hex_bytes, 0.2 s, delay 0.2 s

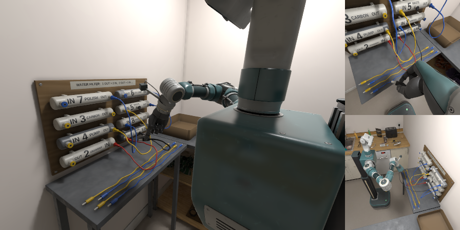R -93 263 591, -35 87 -35, -12 33 94, 2, tips 16 35 124, 16 58 126, 6 46 62, -10 43 56, -22 42 51. Base. Camera 505, 1 27 96, 100 -5 0

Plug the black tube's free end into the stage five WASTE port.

72F8D075878580B88EFFF800800800800800800800800800800800800800800800800800800
